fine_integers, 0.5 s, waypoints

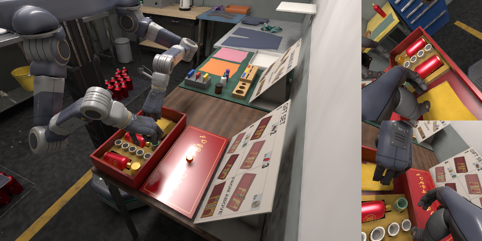R 433 -204 129, -1 0 -100, 64 76 0, 46, tips 15 16 124, 23 77 125, 7 77 125, -10 40 66, -21 39 59. L 360 -58 93, 0 15 -99, 1 99 15, 22, tips 15 -28 124, 24 -65 125, 7 -65 125, -10 -40 66, -22 -39 59. Base. Camera 759 -550 631, -35 66 -66, 88 47 0
43311,-20391,12939,-10754,-29429,-28,4593,1533,1635,12390,2335,7737,12530,672,7718,12528,-977,3999,6633,-2096,3944,5932,36026,-5824,9253,-90,-31286,-2424,2200,1518,-2828,12409,2401,-6541,12523,658,-6514,12536,-969,-4010,6628,-2167,-3929,5898,0,0,0

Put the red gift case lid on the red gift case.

53367,-15498,9434,-10803,-29483,-53,4662,1544,1581,12390,2332,7757,12527,668,7737,12524,-979,4000,6629,-2154,3951,5883,37645,2521,14227,405,-31314,-1558,2235,1512,-2822,12410,2401,-6522,12519,638,-6558,12527,-973,-4009,6633,-2154,-3927,5870,-11,4,-2
